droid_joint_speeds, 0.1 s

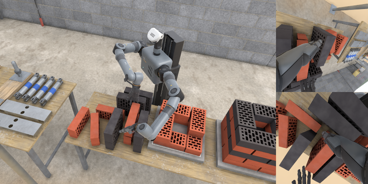R joints 113 12 -80 76 -87 65 44, 450 297 305, 62 66 -43, -29 -32 -90, 33, tips 58 103 74, 33 142 97, 6 163 87, -23 154 82. L joints 84 94 -112 63 -3 83 -119, 576 426 333, 20 -98 6, -15 3 99, 28, tips 58 -103 74, 33 -142 96, 6 -153 101, -23 -157 76. Torso joints 476. Base. Camera 893 1164 1455, -35 -60 -72, -89 46 5

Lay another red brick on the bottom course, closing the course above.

[0.00, -0.01, 0.00, -0.01, 0.00, 0.00, 0.00, 0.81, 0.000, 0.000, 0.000, 0.000, 0.000, 0.000, 0.000, 0.000, 0.000, 0.001, -0.014, 0.018, -0.01, 0.00, 0.00, -0.01, 0.01, 0.01, -0.01, 0.71, 0.000, 0.000, 0.000, 0.000, 0.000, 0.000, 0.000, 0.000, 0.000, 0.000, 0.020, 0.020, 0.001, 0.000, 0.000, 0.00]
